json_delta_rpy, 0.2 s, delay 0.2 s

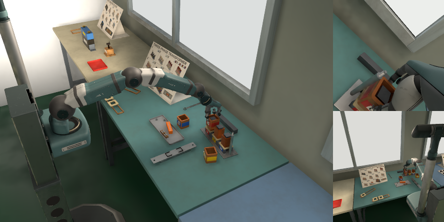R 817 -148 965, -1 -7 -100, 99 -11 0, 35, tips 15 12 124, 15 79 125, 6 45 63. Base. Camera -70 -1201 1994, 39 71 -59, 87 -49 -1

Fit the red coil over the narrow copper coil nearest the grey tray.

{"arm": {"position": {"x": 0.2, "y": 0.1, "z": -2.0}, "grip": 0.21, "thumb": {"thumb_x": 0.8, "thumb_y": -5.1, "thumb_z": 2.0}, "index": {"index_x": -0.4, "index_y": 4.9, "index_z": 2.0}}}
